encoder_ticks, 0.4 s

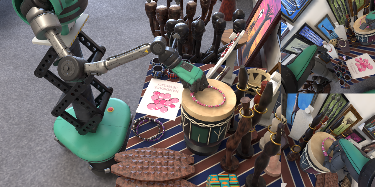R joints 46 38 -22 80 25 -69 27, 653 -374 274, 16 -4 -99, 95 -27 17, 3, tips 19 32 107, 19 56 108, 7 45 63, -10 43 56, -22 42 51. L joints 104 13 -76 91 64 -97 73, 493 -63 463, 0 0 -100, -100 0 0, 96, tips 15 12 123, 21 -106 124, 4 -106 125, -13 -107 122, -28 -104 102. Torso joints 320. Camera 652 -1139 1012, -18 69 -70, 98 20 -6
2573,2481,1801,2964,2333,1258,2360,3,19,32,107,19,56,108,7,45,63,-10,43,56,-22,42,51,3228,2194,1183,3082,2779,940,2882,96,15,12,123,21,-106,124,4,-106,125,-13,-107,122,-28,-104,102,320

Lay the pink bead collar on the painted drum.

2589,2481,1803,2967,2338,1239,2355,24,17,17,108,17,75,107,7,43,70,-10,41,62,-22,41,55,3228,2194,1183,3082,2779,940,2882,96,15,12,123,21,-106,124,4,-106,125,-13,-107,122,-28,-104,102,320
